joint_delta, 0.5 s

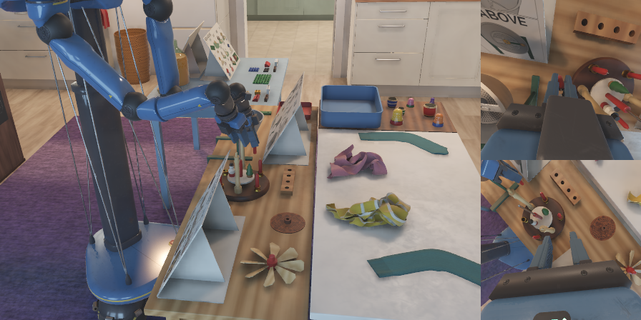R joints -21 42 69 25 -102 115, 614 92 269, -4 43 -90, 100 7 0, 35. L joints 14 -3 111 -6 -92 19, 457 334 117, 25 17 -95, 56 -83 0, 13. Torso joints 702. Base. Camera 1662 -981 999, -62 63 -47, 73 69 -4

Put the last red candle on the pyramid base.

R500500499500501500500 L313438559452473677495 B500500500
